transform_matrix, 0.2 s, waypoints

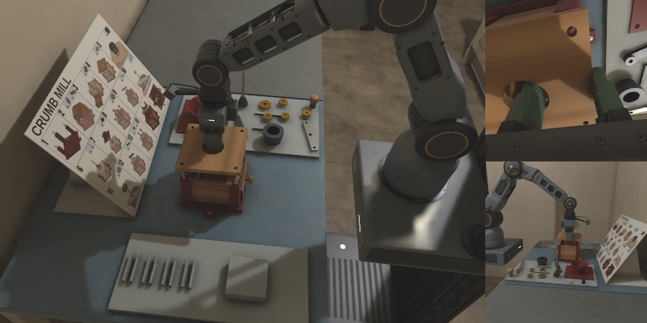R 523 1 139, 0 0 -100, 0 -100 0, 54. Base. Camera 399 614 782, 7 -64 -77, -99 -12 2
matrix: 1.000 0.004 0.002 0.523 0.004 -1.000 0.003 0.001 0.002 -0.003 -1.000 0.139; gripper: 0.054
base: 0.000 0.000 0.000

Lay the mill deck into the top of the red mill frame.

matrix: 1.000 0.004 0.016 0.523 0.004 -1.000 -0.007 0.001 0.016 0.007 -1.000 0.133; gripper: 0.044
